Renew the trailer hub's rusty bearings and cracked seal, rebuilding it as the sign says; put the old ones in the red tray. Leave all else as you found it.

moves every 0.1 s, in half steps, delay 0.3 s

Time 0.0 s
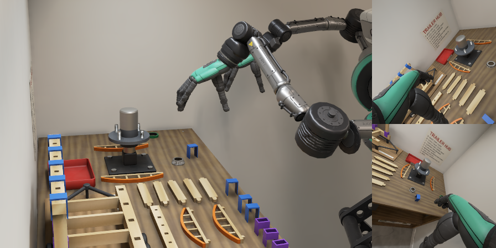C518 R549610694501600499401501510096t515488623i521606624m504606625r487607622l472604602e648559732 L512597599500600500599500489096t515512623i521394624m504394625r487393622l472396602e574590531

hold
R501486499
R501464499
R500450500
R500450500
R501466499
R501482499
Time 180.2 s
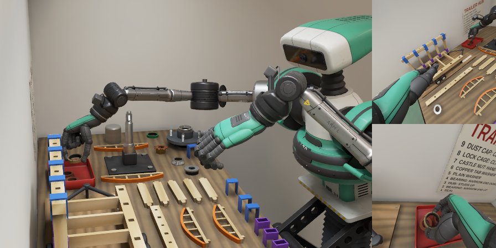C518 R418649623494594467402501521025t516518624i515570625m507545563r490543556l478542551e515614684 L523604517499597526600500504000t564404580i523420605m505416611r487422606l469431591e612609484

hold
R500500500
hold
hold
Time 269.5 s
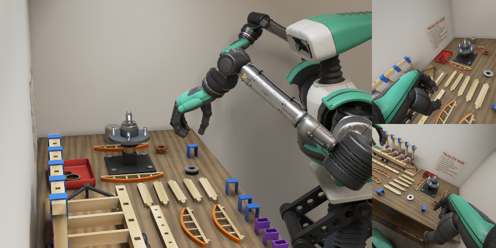C518 R539602702507597475404500474041t515508625i515586626m506543581r490539569l479539560e624593762 L505604571506597525597500475022t515472625i521435626m504435625r487434622l473432609e586599511

Rm500525502r500541506l494551506
Rm500511500r500519498l499528493
Ri500501500m500507500r500509498l500510495
Rr500504499l500505497
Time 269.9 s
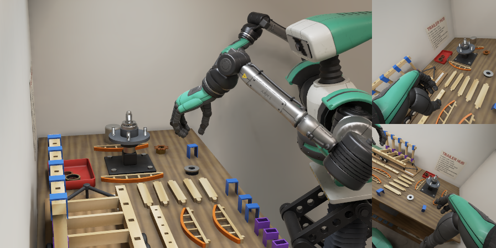C518 R539602702507597475404500474096t515489623i521605624m504598626r487593624l473586609e624593762 L505604571506597525597500475022t515472625i521435626m504435625r487434622l473432609e586599511

hold
R491508492501500501500t500510501i500495501m500495500r500494500l500495502
R477524475504498501500t500515502i500490501m500489500r500488500l500490505
R459544456509496503500t500515501i500490500m500489500r500488500l500489505
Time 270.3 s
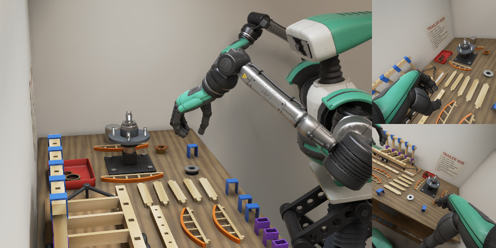C518 R539602702507597475404500474096t515488623i521605625m504606626r488606622l472601604e624593762 L505604571506597525597500475022t515472625i521435626m504435625r487434622l473432609e586599511

R446560443510496501500t500512500i500493499m500489500r500488500l500493502e390536517
R440568435509498503500t500509500i500492499m500488500r500488500 Le501498499
R442570431509498503500t500505500i500491500m500490500r500495500l500496500
R447566428509496505500i500496500m500495500r500495500l499500499
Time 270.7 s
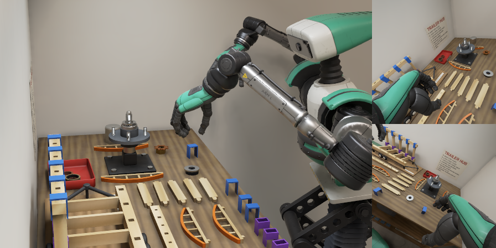C518 R535606698506597478404500473079t515501625i521594626m504596626r488596622l472592608e617594764 L505603571506597525597500475022t515472625i521435626m504435625r487434622l473432609e587599511

R456570425510496504500t500499500m500500499l499502499e373578465
R458572422510498504500t500505500i500499500m500499500l499503498e391562457
R460572420510498504500t500501500l499506498 Le501500499
R460572423510498504500t500503500l499503498
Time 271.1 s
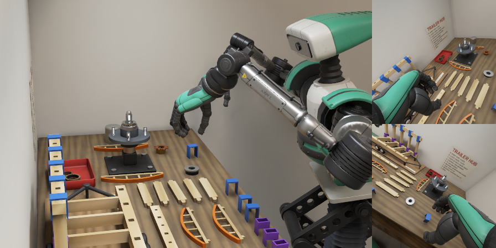C518 R523622682505599485405500470060t515510625i521585626m504585626r488585622l473583611e588609763 L505604571506597525597500475022t515472625i521435626m504435625r487434622l473432609e587599511

R461572425510496504500t500498500i500498500l499502499
R461576425510496504500l499503499
R459576427510496504500
R462568436510498504500l499504499
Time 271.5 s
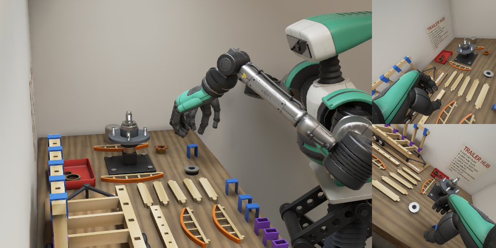C518 R516634669503599490405500469057t515512625i521584626m504584625r488584622l473584611e569620754 L505603571506597525597500475022t515472625i521435626m504435625r487434622l473432609e587599511

R470554450509498505500
R482534466507498504500
hold
R499504499
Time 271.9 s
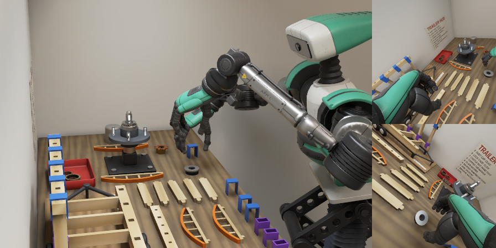C518 R507651653501600498406501466058t515510625i521583626m504584626r488584622l473583611e556629741 L505604571506597525597500475022t515472625i521435626m504435625r487434622l473432609e587599511

hold
hold
hold
R501514499499500501500
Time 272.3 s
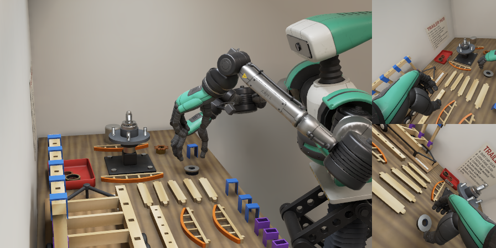C518 R506654650500600500406500465058t515510625i521583626m504584626r488584622l473583611e554631737 L505604571506597525597500475022t515472625i521435626m504435625r487434622l473432609e587599511

R504530498499500504500
R506544500
R503544500
R500540500
R500534500
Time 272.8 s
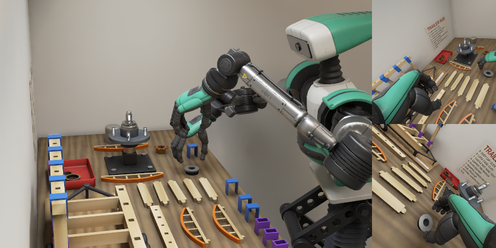C518 R506657650499600500406499465058t515510625i521583626m504584626r488584622l473583611e555632738 L505604571506597525597500475022t515472625i521435626m504435625r487434622l473432609e587599511

R501522501
hold
hold
hold
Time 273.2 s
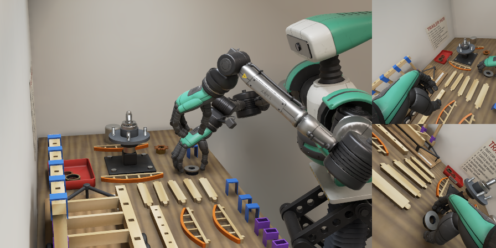C518 R506664650498600500406498465058t515510625i521583626m504584626r488584622l473583611e557635739 L505604571506597525597500475022t515472625i521435626m504435625r487434622l473432609e587599511

R500498500
R500490500499500501500
hold
R500492500
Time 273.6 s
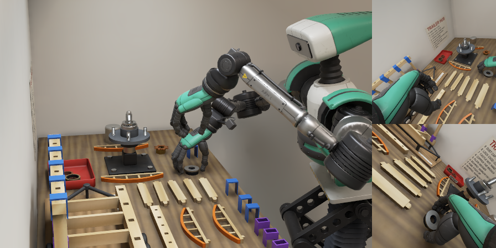C518 R506665650499600499406499465058t515510625i521583626m504584626r488584622l473583611e557635739 L505604571506597525597500475022t515472625i521435626m504435625r487434622l473432609e587599511

hold
hold
hold
Rt500505500i500495500m500494500r500494500l500502498
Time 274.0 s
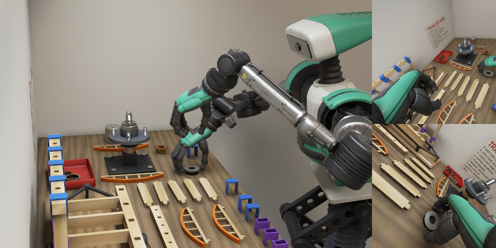C518 R506664650498600499406498465058t515510625i521583626m504584626r488584622l473583611e557635739 L505604571506597525597500475022t515472625i521435626m504435625r487434622l473432609e587599511

Rt500510500i500489500m500489500r500489500l500496498
Rt500511500i500489500m500489500r500489500
Rt500503500i500499500m500499500r500494500l499493498
Rt500506499i500498499m500500499r500497500l499494499
Rt500511498i500495499m500499499
